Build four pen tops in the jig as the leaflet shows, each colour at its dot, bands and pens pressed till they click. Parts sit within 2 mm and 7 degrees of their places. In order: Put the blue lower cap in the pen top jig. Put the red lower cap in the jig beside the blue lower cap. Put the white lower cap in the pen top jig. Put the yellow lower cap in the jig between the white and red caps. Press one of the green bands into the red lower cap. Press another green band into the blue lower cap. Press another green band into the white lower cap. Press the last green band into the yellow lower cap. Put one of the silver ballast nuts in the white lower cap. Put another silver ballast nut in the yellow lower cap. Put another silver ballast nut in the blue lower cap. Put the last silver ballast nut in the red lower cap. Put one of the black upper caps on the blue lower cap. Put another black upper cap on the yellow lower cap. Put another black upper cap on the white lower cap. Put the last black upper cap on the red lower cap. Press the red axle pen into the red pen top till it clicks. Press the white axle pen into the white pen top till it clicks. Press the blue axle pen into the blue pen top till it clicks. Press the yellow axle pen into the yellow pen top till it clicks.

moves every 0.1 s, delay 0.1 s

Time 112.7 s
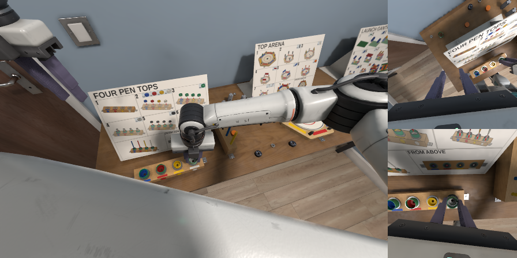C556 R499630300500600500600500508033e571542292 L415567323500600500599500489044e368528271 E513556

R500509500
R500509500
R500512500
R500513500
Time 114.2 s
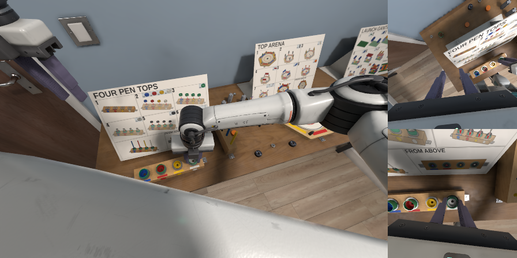C556 R499632300500600500600500507033e571543292 L415567323500600500599500489044e368528271 E513556

hold
hold
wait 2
R500493500 L498500508500500500506
R502487499 L496499518
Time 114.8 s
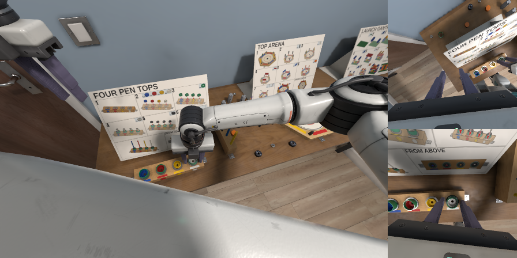C556 R499631300500600500600500508050e571543292 L414567323500600500599500489044e368528271 E513556

R511482498 L493500533
R521480496500501500500 L490502545
R533478494499502500500 L490510549
R542477492499503500500 L490518549501501500500
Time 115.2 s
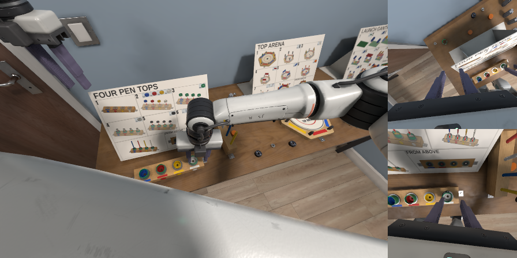C556 R505623298500600500600500507050e576538291 L411567339500600499599500489044e372525278 E513556

R546478491500504500500 L491525547
R547479491500504500500 L493531543501501501500e516497522
R547479491499504499500 L495539536
R547479491499504499500 L496544529
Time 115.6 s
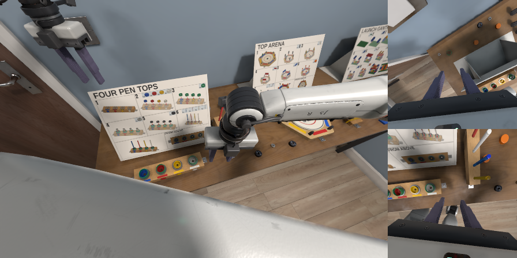C556 R526613295499600501600501501050e596531283 L408579358500600498599500488050e379523289 E513556

R547478492499504499500 L497550521502498500500
R547478492499504499500e538487463 L498552515502497500500
R547477492499504499500e536486459 L498553510501497500500
R547477492499505499500 L499554507501497500500
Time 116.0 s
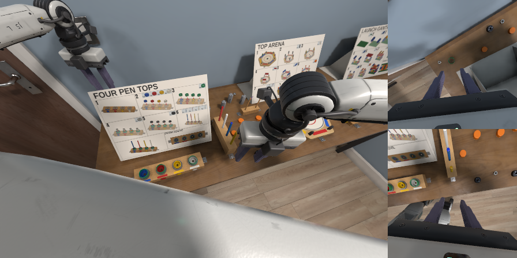C556 R546604291499600500600501495050e615526268 L406601366500600499600500491050e383528295 E513556

R546477492500505500500 L500555505501497500500
R546476492500505499500 L500553504501497500500
R546476492499506499500 L500548502
R545476492499506499500 L499541501
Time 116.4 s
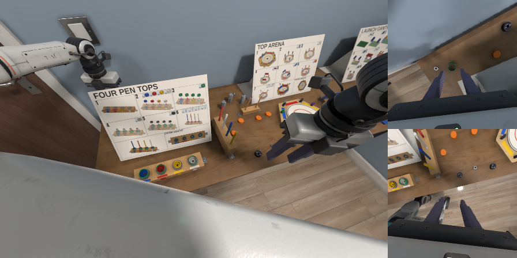C556 R566593287499600501599501487050e628523247 L406624368500600499600500495050e386536299 E513556

R546475492499506499500 L500527500
R546476491499507499500 L500515500
R546476491500507499500 L500507501
R546476491499506499500 L500504500
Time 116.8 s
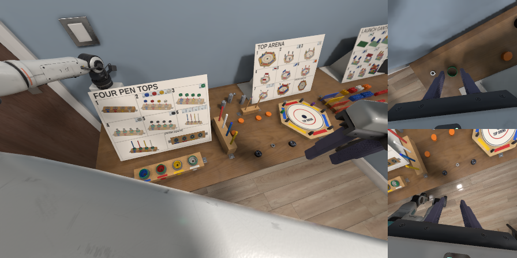C556 R586582283499600500597501477050e634525228 L406635368500600499600500495050e389541301 E513556

R546476491499506499500
R545476491500505499500
R540479492500503499500
R534482494499502499500
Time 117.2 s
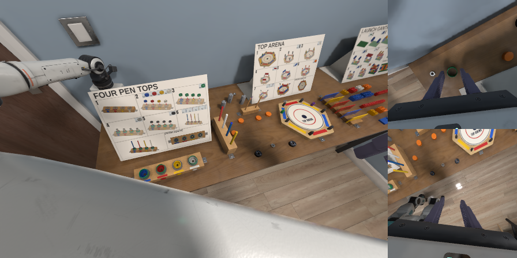C556 R606572279499600501595501470050e635528215 L406636368500600500600500495050e389541301 E513556

R524487496
R514493497
R507497499
hold
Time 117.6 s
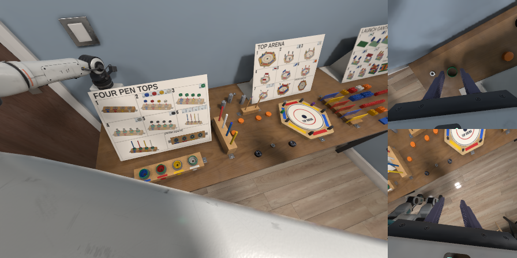C556 R614567277500600500595500469050e635529211 L406636368500600500600500495050e389541301 E513556

hold
hold
L500507500
L500513500
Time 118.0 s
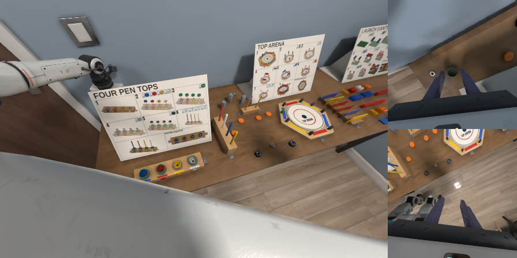C556 R615567277500600500595500469050e635529211 L406636369500600500600500495050e389541301 E513556

L500512500
L500506500
L500502500
hold
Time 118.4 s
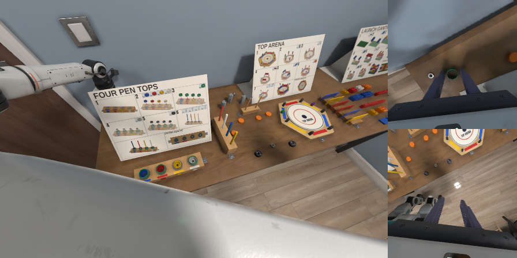C556 R615567277500600500595500469050e635529211 L406640368500600500600500495050e390543301 E513556

L500500500500500500460
L500500500500500500460
L500500500500500500460
hold
L500500500500500500467
hold
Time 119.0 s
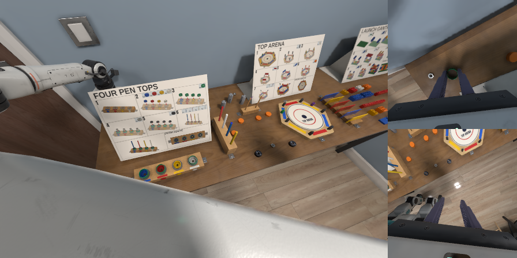C556 R615567277500600500595500469050e635529211 L406640368500600500600500495033e390543301 E513556

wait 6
L500491500
L500480500
L501466500
L502455499e491479493
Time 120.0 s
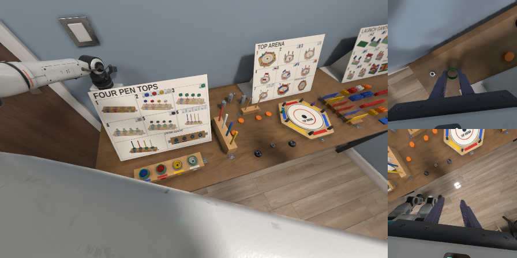C556 R615567277500600500595500469050e635529211 L406634368500600500600500495033e389541300 E513556

L503448498500501500500
L504447497
L505447496
L508447494499501500500
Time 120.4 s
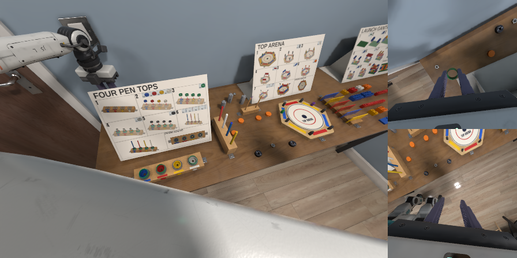C556 R615567277500600500595500469050e635529211 L408611368500600501600500494033e384533297 E513556

L511448492
L514449491
L519452489e502481499
L523454486
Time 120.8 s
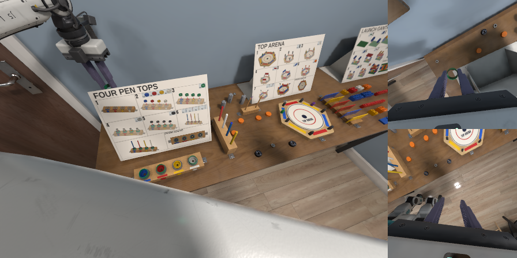C556 R615567277500600500595500469050e635529211 L413588364500600501600500493033e383526295 E513556

L528459482
L534466478
L539474476
L543482474
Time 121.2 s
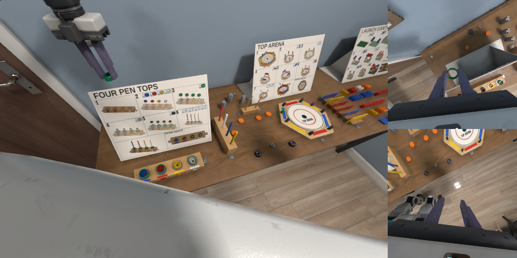C556 R615567277500600500595500469050e635529211 L426572356500600501600501493033e384520294 E513556

L545490473499501499500
L546498472499502499500
L546505472499503499500e511492508
L545511472499503499500
